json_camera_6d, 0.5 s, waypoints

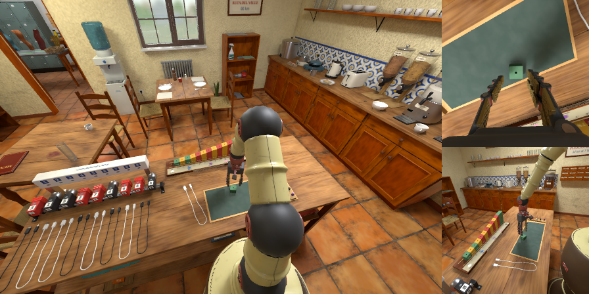R 85 227 1007, 0 73 68, -99 -9 9, 58. Base. Camera 947, 0 -73 -68
{"arm": {"position": [0.085, 0.227, 1.007], "rotation": [-0.126, 0.678, -0.724, -0.992, -0.088, 0.090], "gripper": 0.058}, "base": [0.000, 0.000, 0.000]}

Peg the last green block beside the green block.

{"arm": {"position": [0.083, 0.266, 1.044], "rotation": [-0.127, 0.670, -0.731, -0.992, -0.090, 0.090], "gripper": 0.058}, "base": [0.000, 0.000, 0.000]}
